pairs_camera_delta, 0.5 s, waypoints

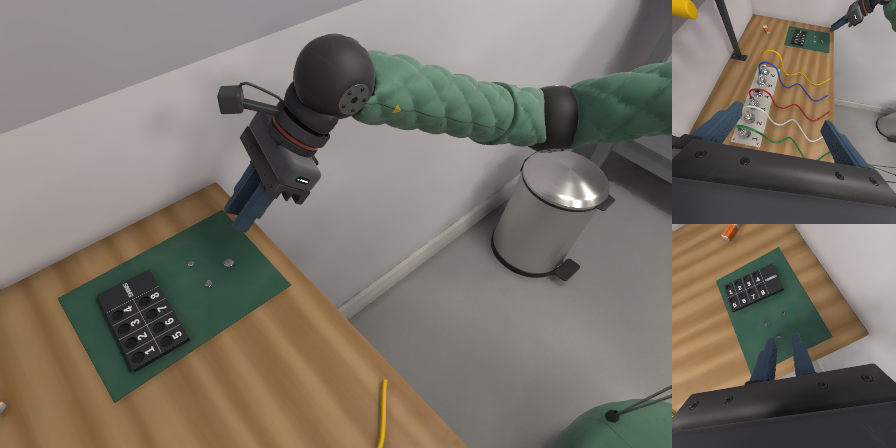R -122 -13 597, -58 70 42, -43 -70 57, 22. L 150 294 107, -58 1 81, 73 -42 53, 110. Camera 527, 3 -64 -76

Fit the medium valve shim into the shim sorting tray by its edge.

R: position x=-30 y=+44 z=-12 rotation rx=+2.7 ry=+4.5 rz=-3.7 | L: position x=+0 y=+0 z=+0 rotation rx=-0.1 ry=-0.1 rz=+0.0
